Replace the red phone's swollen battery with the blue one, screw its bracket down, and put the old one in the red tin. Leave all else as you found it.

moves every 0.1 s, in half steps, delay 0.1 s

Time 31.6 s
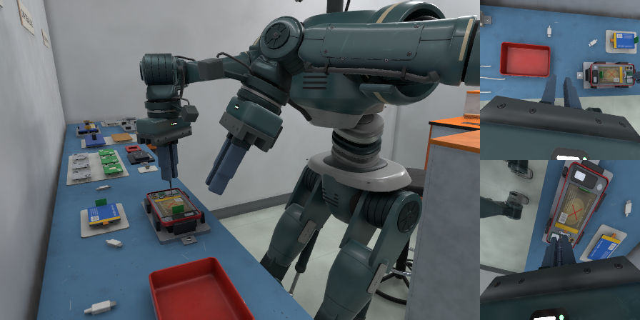C517 R461556406500600500460500409009e451505480 L490542354452587487474500596016e580501322

R500502500498392500500
R500502500500392498500
R500502500500394498500
R500502500500394500500
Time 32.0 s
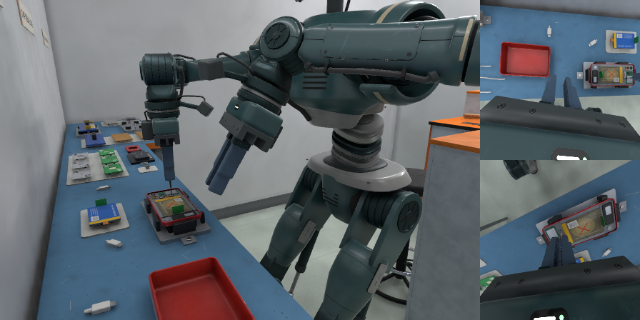C517 R461556406500600500538500407009e451504480 L490542354452587487474500596016e580501322

R500502500498392498500
R500502500500392498500
R500502500500394498500
R500502500500394500500
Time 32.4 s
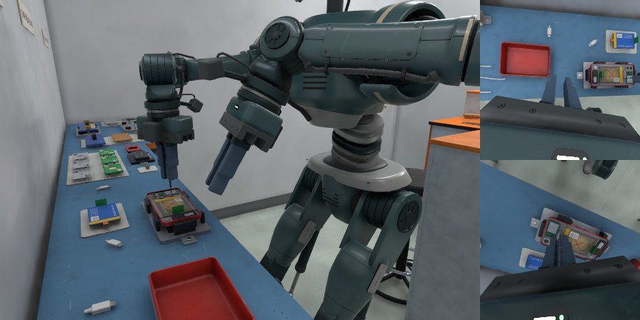C517 R461556406500600500593500462009e451503480 L490542354452587487474500596016e580501322

R500502500498392498500
R500502500498392498500
R500502500500392498500
R500502500500392500500
